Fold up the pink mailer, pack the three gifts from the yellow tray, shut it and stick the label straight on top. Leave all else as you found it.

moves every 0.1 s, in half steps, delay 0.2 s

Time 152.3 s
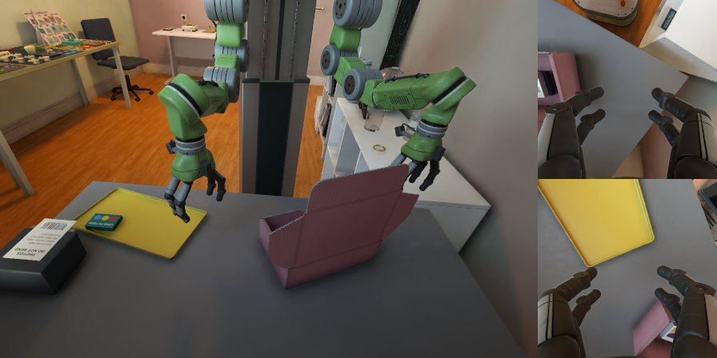C535 R460607376501600500566500575083t519450646i518550646m482550646r482451646e468558451 L597600395500600500593500538066t519541647i518459647m482459647r482541647e576556467

R390502513500546503500
R390502513500546503500
R387502512498546501500
R387504512498546501500
R388502511500546503500
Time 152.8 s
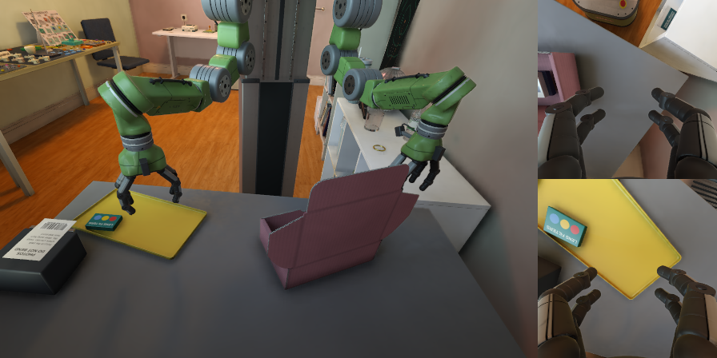C535 R431608379501600500591499542083t519450646i518550646m482550646r482451646e460557450 L597600395500600500593500538066t519541647i518459647m482459647r482541647e576556467

R391502511501546502500
R390502513500546503500
R397502512500542503500
R433500507500528503500
hold
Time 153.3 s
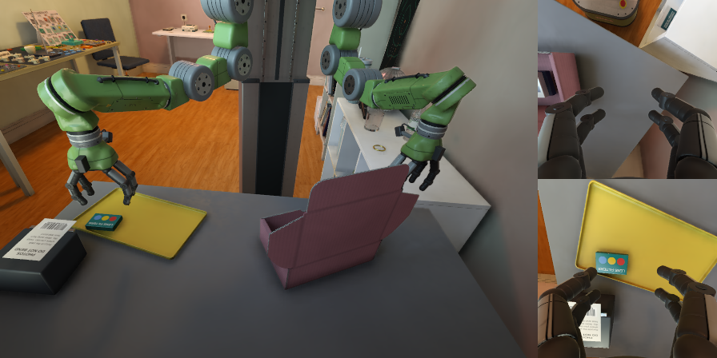C535 R402610382501600500600499503083t519450646i518550646m482550646r482451646e448554445 L597600395500600500593500538066t519541647i518459647m482459647r482541647e576556467

R500498503
hold
hold
hold
hold
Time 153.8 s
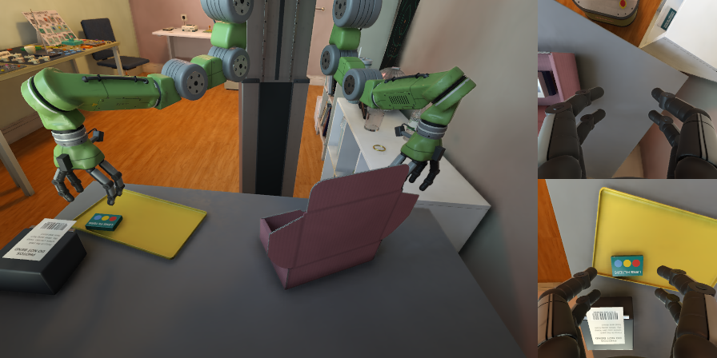C535 R396610383500600500600500494083t519450646i518550646m482550646r482451646e444553443 L597600395500600500593500538066t519541647i518459647m482459647r482541647e576556467

R501498502
hold
R504496502
hold
R503498500
hold
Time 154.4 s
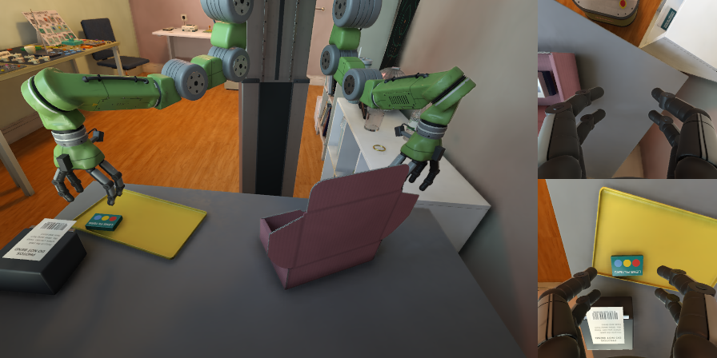C535 R397610382500600500600500495083t519450646i518550646m482550646r482451646e444553443 L597600395500600500593500538066t519541647i518459647m482459647r482541647e576556467

hold
R501534502
R503570500
R503584500
R502570499
